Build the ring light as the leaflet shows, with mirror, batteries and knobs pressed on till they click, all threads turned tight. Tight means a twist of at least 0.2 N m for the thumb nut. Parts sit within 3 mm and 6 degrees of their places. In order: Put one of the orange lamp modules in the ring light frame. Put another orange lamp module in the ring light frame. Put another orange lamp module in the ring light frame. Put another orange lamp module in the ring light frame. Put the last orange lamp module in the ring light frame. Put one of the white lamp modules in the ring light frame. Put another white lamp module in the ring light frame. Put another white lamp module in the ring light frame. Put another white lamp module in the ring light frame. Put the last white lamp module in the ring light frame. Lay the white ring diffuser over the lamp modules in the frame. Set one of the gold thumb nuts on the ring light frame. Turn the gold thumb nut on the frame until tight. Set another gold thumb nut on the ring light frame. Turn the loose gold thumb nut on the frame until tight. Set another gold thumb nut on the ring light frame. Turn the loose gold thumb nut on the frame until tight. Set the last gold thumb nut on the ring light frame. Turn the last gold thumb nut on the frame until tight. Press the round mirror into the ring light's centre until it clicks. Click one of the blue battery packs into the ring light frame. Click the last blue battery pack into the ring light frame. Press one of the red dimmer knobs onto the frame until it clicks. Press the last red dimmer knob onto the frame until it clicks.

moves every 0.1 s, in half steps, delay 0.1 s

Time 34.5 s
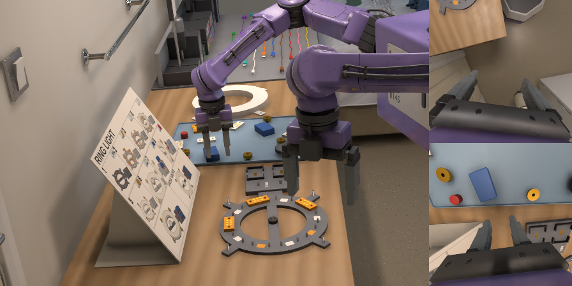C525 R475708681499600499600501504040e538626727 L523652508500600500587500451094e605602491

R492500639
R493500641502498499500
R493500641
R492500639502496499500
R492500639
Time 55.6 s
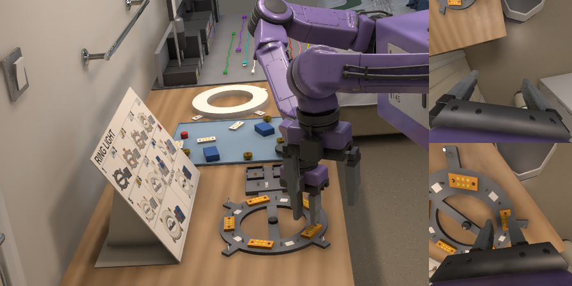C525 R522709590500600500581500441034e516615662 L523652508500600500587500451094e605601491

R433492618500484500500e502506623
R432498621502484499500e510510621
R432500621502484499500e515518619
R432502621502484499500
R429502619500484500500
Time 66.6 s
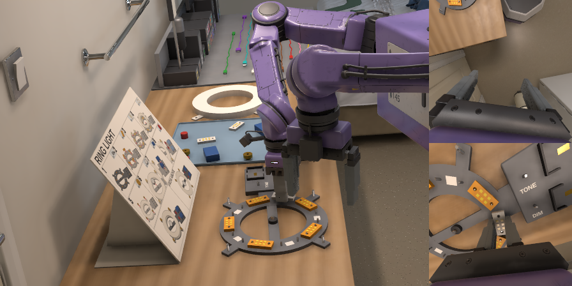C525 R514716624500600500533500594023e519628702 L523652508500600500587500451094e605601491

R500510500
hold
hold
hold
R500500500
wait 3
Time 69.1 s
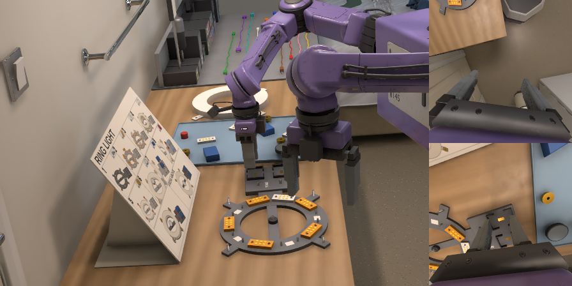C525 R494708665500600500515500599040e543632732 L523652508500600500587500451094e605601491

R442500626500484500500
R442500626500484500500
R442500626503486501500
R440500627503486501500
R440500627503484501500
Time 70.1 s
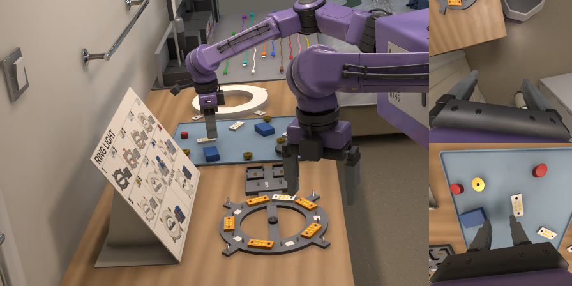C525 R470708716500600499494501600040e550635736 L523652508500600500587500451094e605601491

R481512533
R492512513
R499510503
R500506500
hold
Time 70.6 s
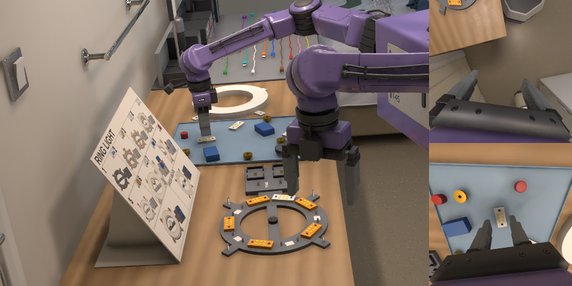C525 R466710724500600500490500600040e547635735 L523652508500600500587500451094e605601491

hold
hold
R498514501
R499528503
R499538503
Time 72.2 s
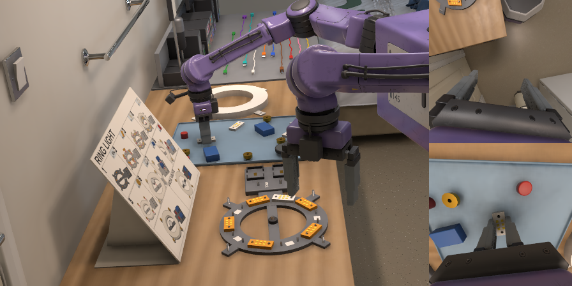C525 R466717725500600500490500600023e545636733 L523652508500600500587500451094e605601491

R528448468500512500500
R554454439500520500500
R575472413500524500500
R581486398499528498500
R571496387499528498500
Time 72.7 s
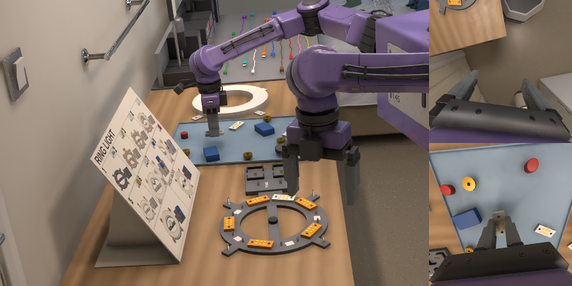C525 R475709714499600501502499600023e553636738 L523652508500600500587500451094e605601491

R557500377499528498500
R539502368497528499500
R527502363497528499500
R517502362497530499500e437480468
R508500363500530500500e427478456
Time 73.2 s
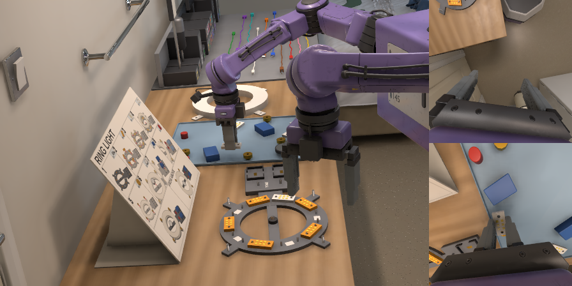C525 R485709688500600500523500597023e552636737 L523652508500600500587500451094e605601491

R503500360500528500500e416476441
R499500361500528500500e416476435
R499500360498528501500e417472424
R498500362498528501500e421474416
R498500362498528501500e424474407
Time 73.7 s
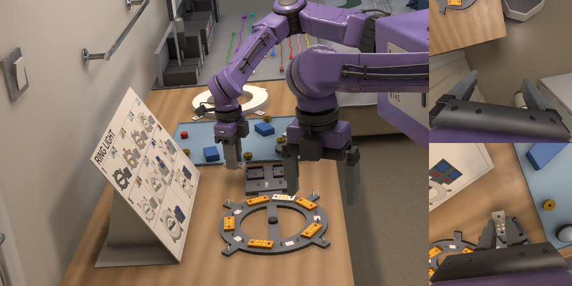C525 R486709658500600501543500590023e535630725 L523652508500600500587500451094e605601491

R498498362498528501500e430480401
R498500362498528501500e437482394
R497500360498530501500e442488386
R496498363500530500500e449492382
R498498362500530500500
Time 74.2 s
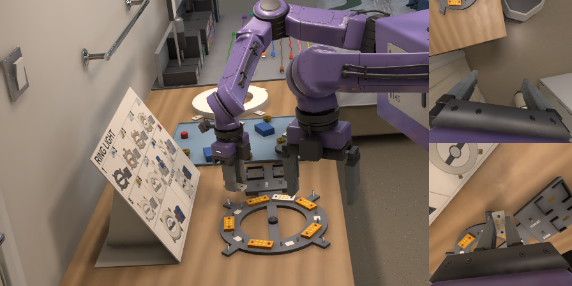C525 R485709629500600500561500579023e520626703 L523652508500600500587500451094e605601491

R498498362498528501500
R498500362498528501500
R496500365498528501500e487508376
R497502373498526501500e495514380
R495508394498522501500e502518401
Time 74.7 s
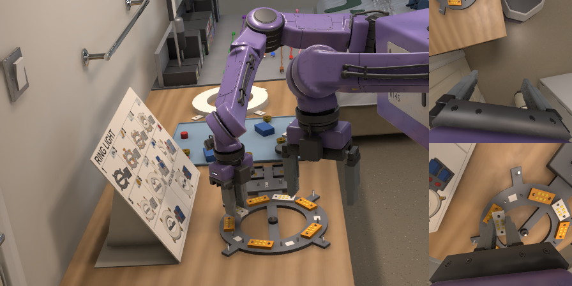C525 R485709599500600501577499564023e513625676 L523652508500600500587500451094e605601491

R496512422499516503500e505516423
R496516455498510501500e502520455
R498516482
R497512497
hold
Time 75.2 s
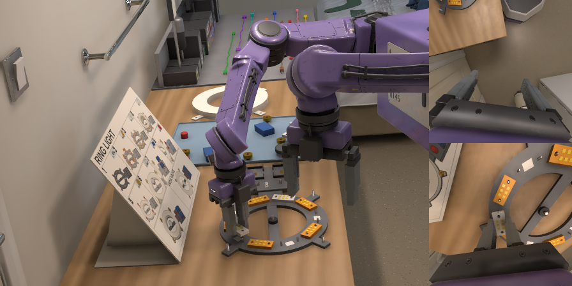C525 R485712586500600500582500557023e513629660 L523652508500600500587500451094e605601491

hold
hold
R500502500
R498504501
R498508501
R498512501
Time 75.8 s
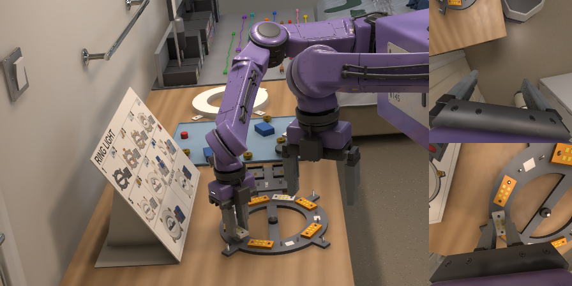C525 R484713586500600500582500557023e513630660 L523652508500600500587500451094e605601491

R498514501
R498514501
R500514500
R500514500
R501512502
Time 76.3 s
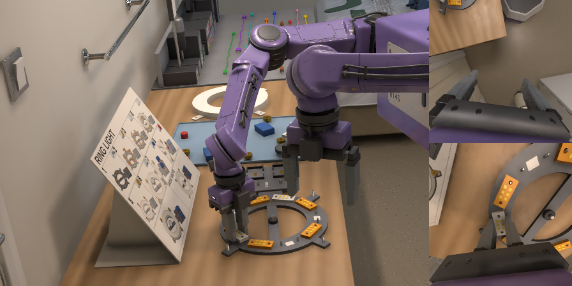C525 R484716586500600500582500557023e513631660 L523652508500600500587500451094e605601491

R501508502
hold
hold
R500504500500500500510
hold
hold
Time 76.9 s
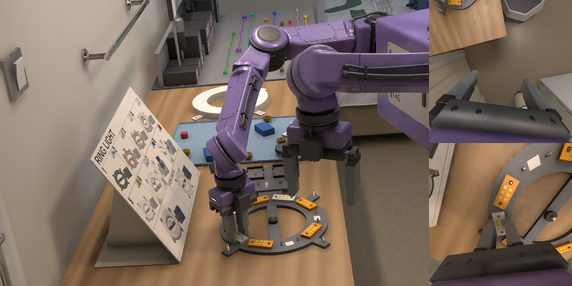C525 R484717586500600500582500557025e513632659 L523652508500600500587500451094e605601491

hold
R501488502500502500500
R501466502500504500500
R500450525500508500500
R501448563500516500500e498456566
R503460602500524500507e498460599
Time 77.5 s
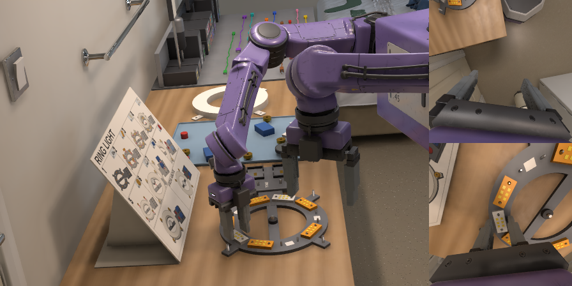C525 R484713587500600500583500555033e513629661 L523652508500600500587500451094e605601491

R504478625500528500500e505466618
R506490637500530500500e512472622
R505498639502530499500e520480622
R507500640501530497500
R507502640501530497500
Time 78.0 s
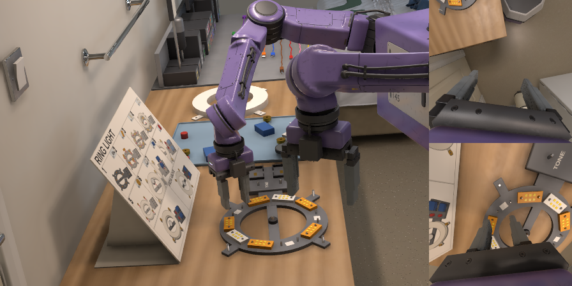C525 R485707612499600500592501538040e515621684 L523652508500600500587500451094e605601491

R506500641499530498500
R506500641500530500500e553500613
R506500641502530499500e562508613
R506502641502530499500e565520605
R506502641502530499500e572526601
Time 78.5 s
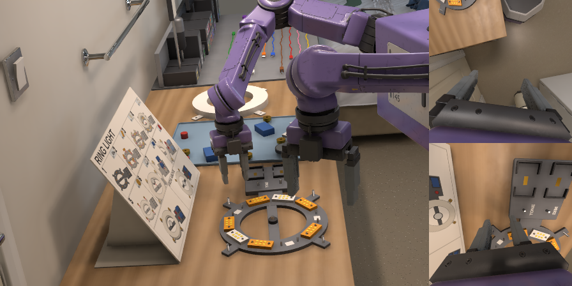C525 R486707642499600499599501517040e524620710 L523652508500600500587500451094e605601491

R506502643502530499500
R506502643502528499500
R506502641501528497500
R506502641501530497500
R506500641502530499500
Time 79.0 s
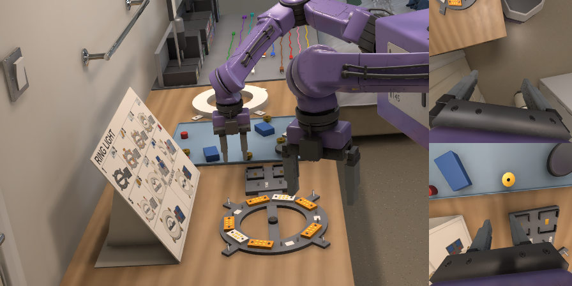C525 R487708672500600499600500496040e542627730 L523652508500600500587500451094e605601491

R506502643502530499500
R506502643502530499500
R506502643502530499500
R506502643502530499500
R506502643502530499500
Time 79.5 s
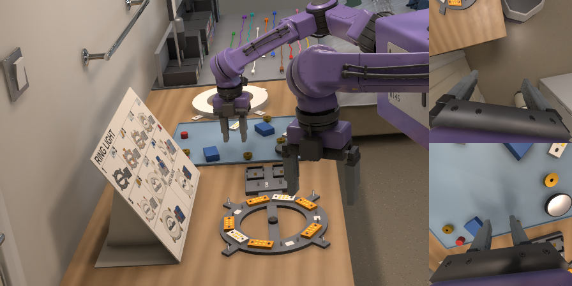C525 R488708701500600499597500474040e561640741 L523652508500600500587500451094e605601491

R506502643502530499500
R506500641502530499500
R507500639502530499500
R506504624502526499500
R505508601502522499500
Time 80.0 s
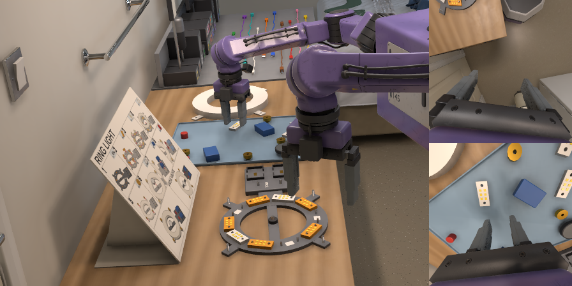C525 R489708731500600499589500454040e572649743 L523652508500600500587500451094e605601491

R503512568502514499500
R502512537
R500512515
R499508504
R501506502
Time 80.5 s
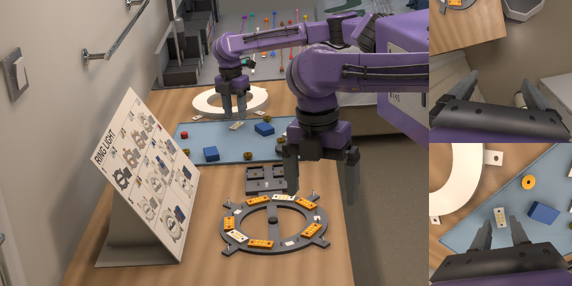C525 R489710745500600500583500445040e573650743 L523652508500600500587500451094e605601491

hold
R500502500
hold
hold
R499514498
R499528496
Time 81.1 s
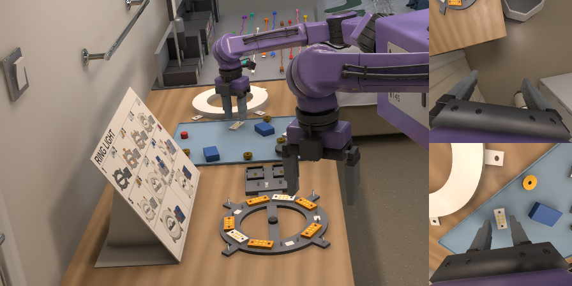C525 R489711745500600500583500445040e573649743 L523652508500600500587500451094e605601491

R499538498
R499536498
R500526500
hold
hold
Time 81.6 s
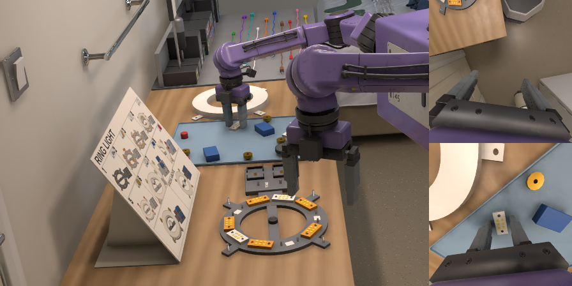C525 R489717744500600500583500445040e572649743 L523652508500600500587500451094e605601491

R500500500500500500477
hold
hold
hold
R502496499
R501478497500500500493
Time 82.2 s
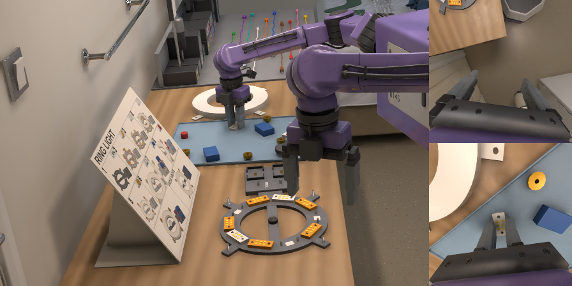C525 R489718745500600500583500445023e572649743 L523652508500600500587500451094e605601491

R499458492500500500504
R498450461500502500500
R497454425
R497470392
R495484373
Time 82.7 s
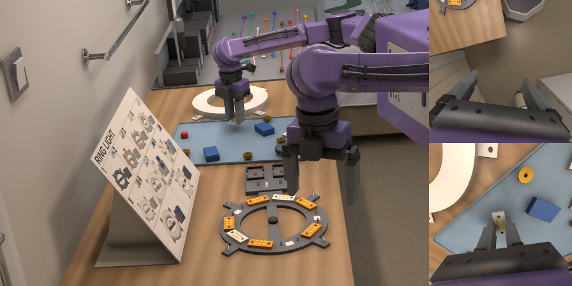C525 R489711739500600500583500444023e573649743 L523652508500600500587500451094e605601491

R495496367500502500500
R494500365
R496500365
R496500365497502499500
R496500365
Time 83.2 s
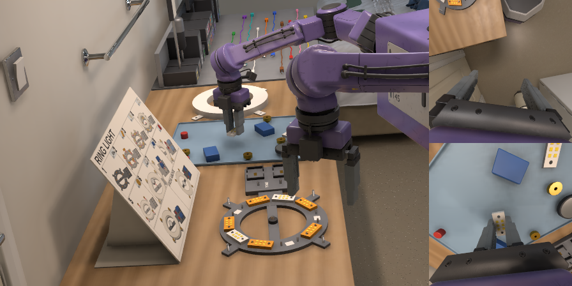C525 R488709712500600501582501443023e565643742 L523652508500600500587500451094e605601491

R494500365
R494500365498502501500
R494500365
R494500365
R494498365498502501500
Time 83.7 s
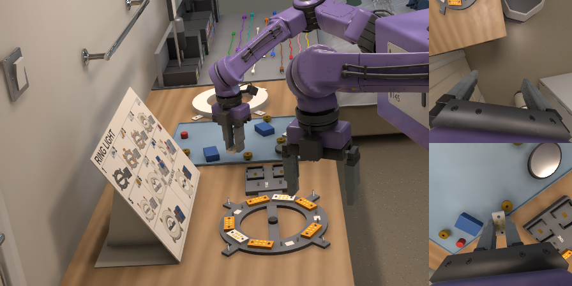C525 R487709683500600501582500442023e548631735 L523652508500600500587500451094e605601491

R494498365e416456422
R494500365498502501500e420464414
R494500365498502501500e424472407
R494500363e427478397
R494498363498502501500e433482391
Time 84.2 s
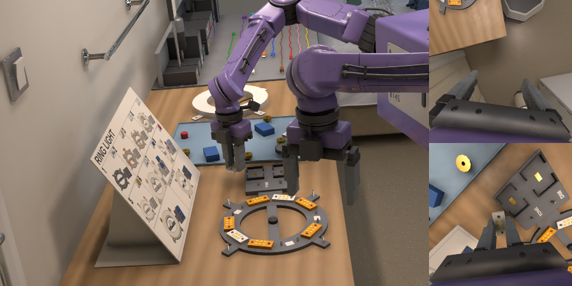C525 R486709654501600501581500441023e530621718 L523652508500600500587500451094e605601491

R494498363e441488389
R493500368498502501500e450494390
R493502374e459498393
R494508397e469506411
R496512423
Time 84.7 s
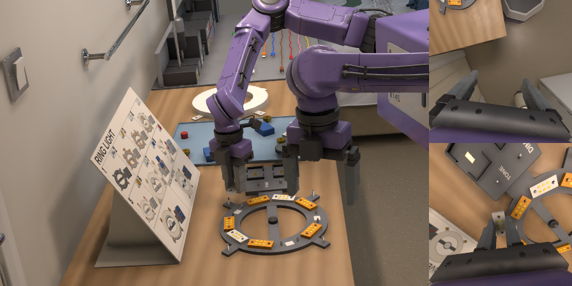C525 R485709626501600501580500440023e518618695 L523652508500600500587500451094e605601491

R496514455
R498516480
R498512494
R498508501
hold
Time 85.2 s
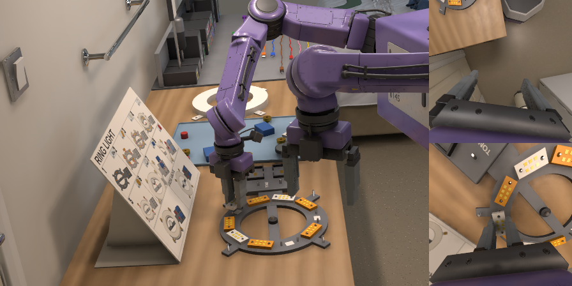C525 R485712616500600500580500440023e515620685 L523652508500600500587500451094e605601491

R500502500
R500500500500502500500
hold
hold
R500500500
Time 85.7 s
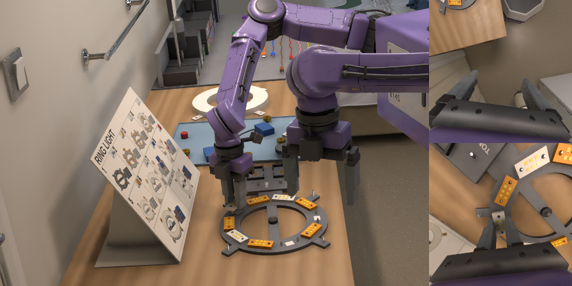C525 R485712616500600500579500439023e515620685 L523652508500600500587500451094e605601491

R502504499
R504508501500502500500
R504512501
R504514499
R502514499
R500514500
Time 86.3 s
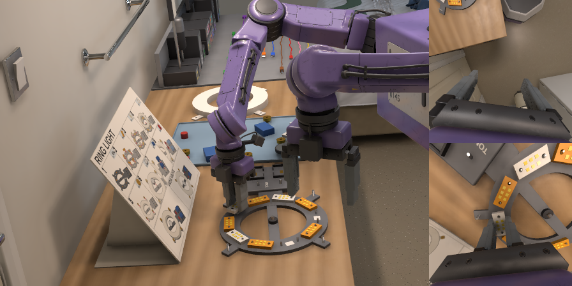C525 R485715616500600500579500439023e515621685 L523652508500600500587500451094e605601491

R500514500
R500512500
R500508500
hold
hold
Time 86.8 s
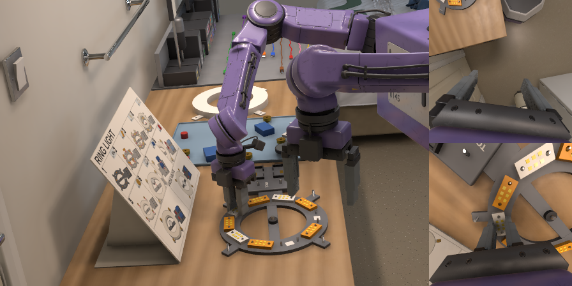C525 R485717616500600500579500439023e514622684 L523652508500600500587500451094e605601491

R500502500500500500510
L500500500
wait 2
R499490503
R501468502e505486509
R507450523500502500500e513476534
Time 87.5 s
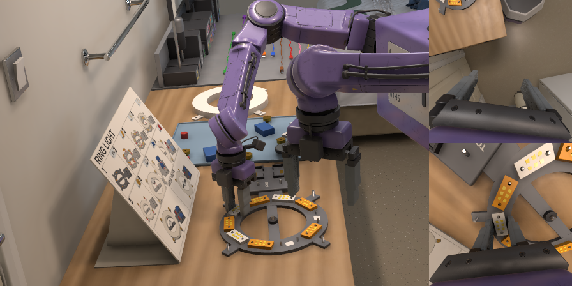C525 R485717616500600500579500439033e514622684 L523652508500600500587500451094e605601491

R522446556500504500500e525466565
R538458591500504500503e535474596
R548478615500506500500e547482613
R551492624e556496621
R552500628502506499500e566506621
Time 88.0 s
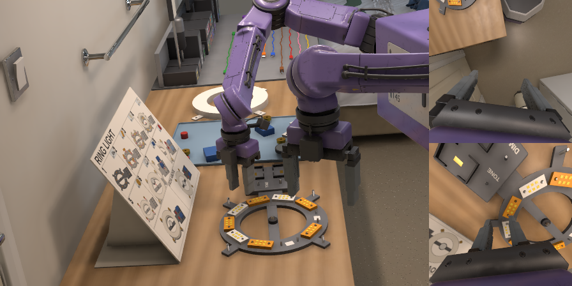C525 R490708629500600500578500437036e520616699 L523652508500600500587500451094e605601491

R552500628502506499500e577518622
R554502630501506497500e592530624
R554500630501506497500e607550623
R554502630501506497500
R554502628502506499500
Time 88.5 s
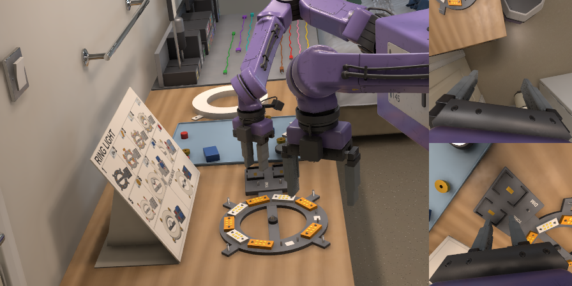C525 R501707656500600500575500433036e537621725 L523652508500600500587500451094e605601491

R555502625
R555502625502504499500
R555504625501506497500e674660526
R554504630e668628498
R555504631504506499500
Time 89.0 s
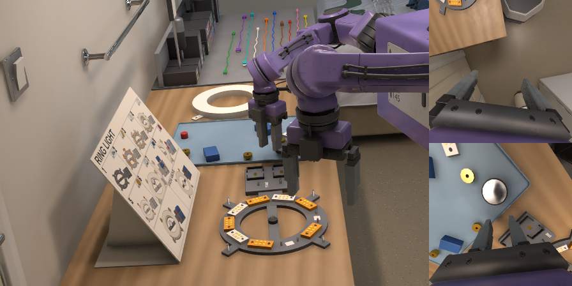C525 R513707685499600498572499430036e579656742 L523652508500600500587500451094e605601491

R556502633504506499500
R556502633504506499500
R554502634504506499500e609540459
R555502631502506499500e595522461
R554502630501506497500e584494473
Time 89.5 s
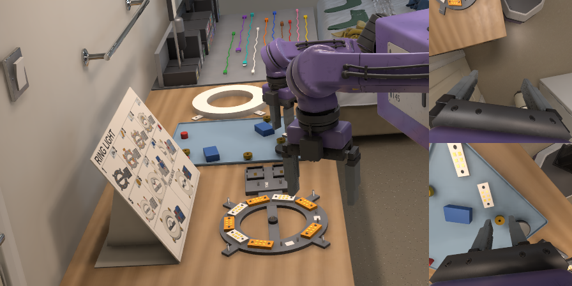C525 R523707710499600499569500428036e602666737 L523652508500600500587500451094e605601491

R553502626501506497500e572462487
R547504613504506499500e559448496
R538506591e543458497
R524510562502504499500e527466500
R513512534e513476502
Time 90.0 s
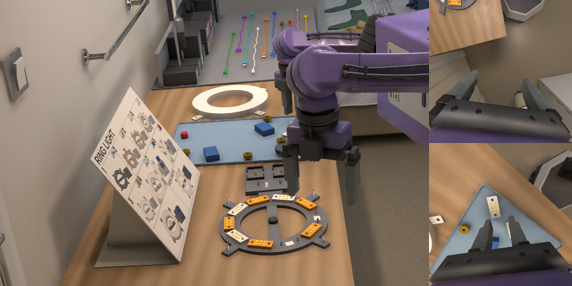C525 R533708735500600500566500425036e617661733 L523652508500600500587500451094e605601491

R504512513e506480504
R501510504e504482505
R500506500e501486504
Re499492503
hold
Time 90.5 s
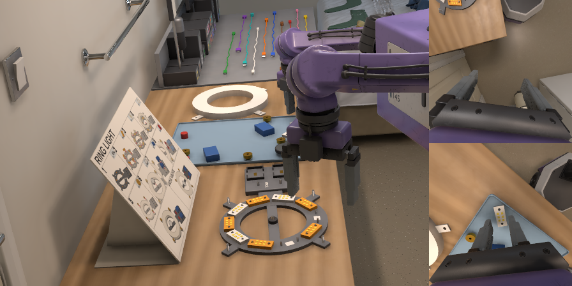C525 R535711739500600500565500424036e618656734 L523652508500600500587500451094e605601491

hold
R496514495501500502504
R495528491e497494503
R495538491e496482508
R496538495e493474511
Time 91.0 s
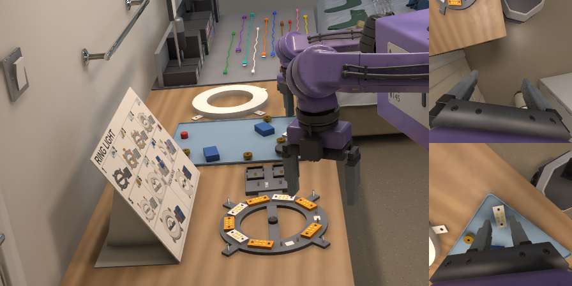C525 R534713738500600500565500424040e618657734 L523652508500600500587500451094e605601491

R497526499e494480508
Re497492503
R500504500500500500500
R500500500500500500477
hold
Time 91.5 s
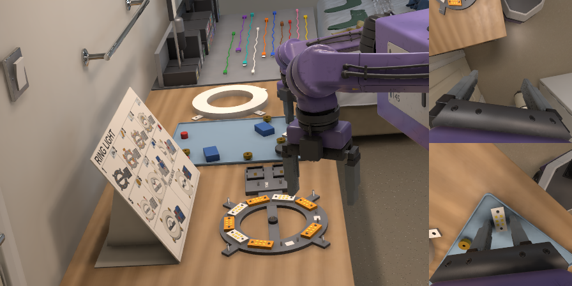C525 R534718738500600500565500424031e617653735 L523652508500600500587500451094e605601491

hold
hold
R500496500
R499476498500500500493
R494456494500498500504
R469448474500492500500
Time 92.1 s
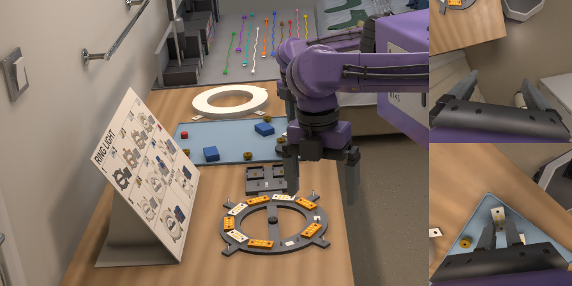C525 R533715738500600500566500424023e617652736 L523652508500600500587500451094e605601491

R438456453500486500500e435482532
R409472433500482500500e402486540
R396488424500482500500
R390496420500482500500
R393500417500482500500
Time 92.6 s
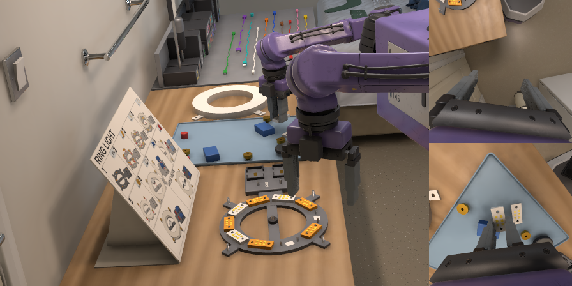C525 R518709726500600500573500432023e603649742 L523652508500600500587500451094e605601491

R394498412500480500500
R401500408498480501500
R412498398499480503500
R430500386499482503500
R456498376499482503500
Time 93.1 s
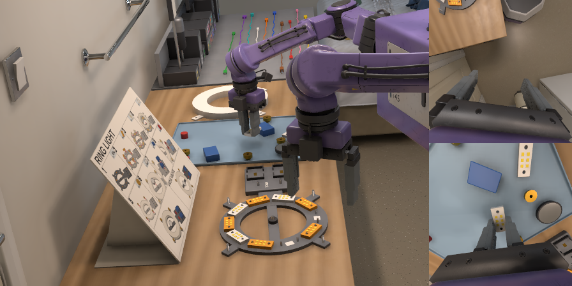C525 R497709707501600500582500443023e574643744 L523652508500600500587500451094e605601491

R480500368500480500500
R508500367500480500500
R529500369500480500500
R544500370498482501500
R551498372498480501500
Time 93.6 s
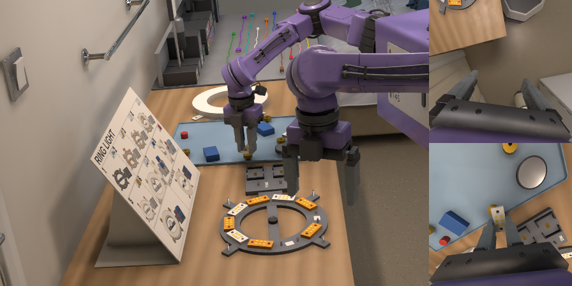C525 R497709676500600501590500456023e552636737 L523652508500600500587500451094e605601491

R552500374498480501500
R552500374498480501500
R552500374498482501500e422484439
R554500373497482499500
R554500373499480498500
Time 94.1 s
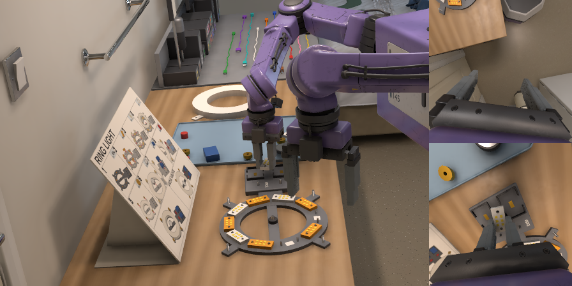C525 R508709649500600501595501469023e535632725 L523652508500600500587500451094e605602491

R554498373499480498500e417480405
R554498373498480501500e423484390
R553500371498482501500e430490386
R551500372498482501500e439490375
R552500374497482499500e449494369
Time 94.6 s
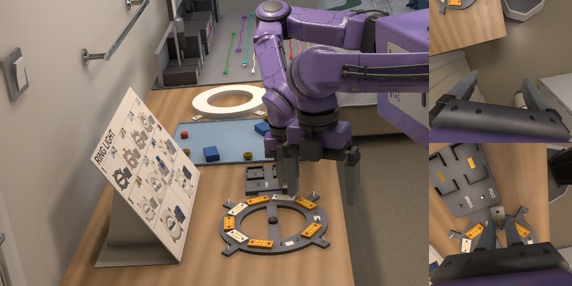C525 R519709625500600501598500482023e521629707 L523652508500600500587500451094e605601491

R551500377497482499500e460500370
R549502383498482501500e471504377
R540506403498484501500e481508397
R529512428498488501500e490510423
R516516457e495510453
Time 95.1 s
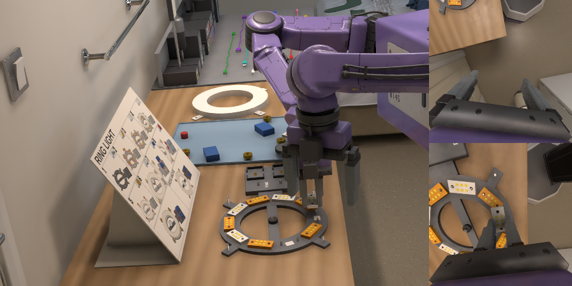C525 R530710600500600501600500496023e512628677 L523652508500600500587500451094e605601491

R507516481e498510480
R501512496e499510492
R500508500
hold
hold
